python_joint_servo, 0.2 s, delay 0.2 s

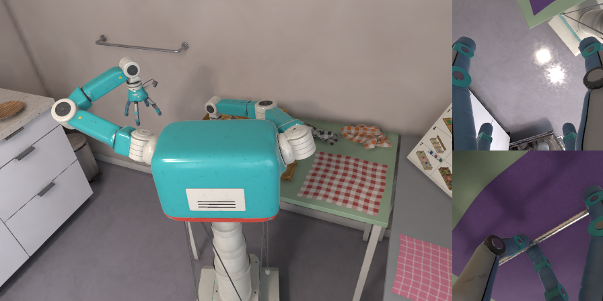R joints 84 0 -76 48 81 -82 -98, 484 75 40, 1 -1 -100, -96 29 -1, 1, tips 0 -7 123, 75 0 121, 0 8 123, -76 0 121. L joints 75 95 -39 125 -60 106 -35, 310 357 329, 0 0 -100, 0 -100 0, 126, tips 0 73 123, 73 0 123, 0 -73 123, -73 0 123. Torso joints 429. Base. Camera -897 -175 1095, 77 12 -62, 9 -99 -9
right.servo_j([1.472, -0.006, -1.323, 0.845, 1.408, -1.433, -1.718])
right.gripper.move(0.001)
right.move_thumb(0.000, -0.007, 0.123)
right.move_index(0.075, 0.000, 0.121)
right.move_middle(0.000, 0.008, 0.123)
right.move_ring(-0.076, 0.000, 0.121)
left.servo_j([1.306, 1.665, -0.675, 2.179, -1.048, 1.857, -0.607])
left.gripper.move(0.126)
left.move_thumb(0.000, 0.073, 0.123)
left.move_index(0.073, 0.000, 0.123)
left.move_middle(0.000, -0.073, 0.123)
left.move_ring(-0.073, 0.000, 0.123)
torso.move(0.429)
base.move(0.000, 0.000, 0.000)

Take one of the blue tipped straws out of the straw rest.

right.servo_j([1.460, -0.051, -1.330, 0.756, 1.404, -1.409, -1.845])
right.gripper.move(0.000)
right.move_thumb(0.000, 0.000, 0.119)
right.move_index(0.076, 0.000, 0.121)
right.move_middle(0.000, -0.001, 0.118)
